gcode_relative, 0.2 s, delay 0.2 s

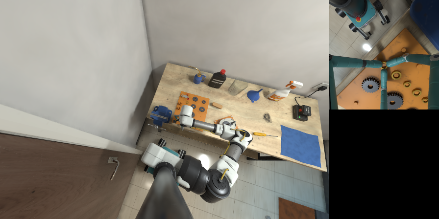R 359 29 -7, 0 0 -100, 91 41 0, 12, tips 0 -11 166, 11 6 167, -11 6 167. Base. Camera 26 20 1096, 32 17 -93, 46 -89 0

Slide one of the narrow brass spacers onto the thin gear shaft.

G91 G1 X0.7 Y-2.0 Z21.3 A0.0 B0.0 C0.0 S0.0
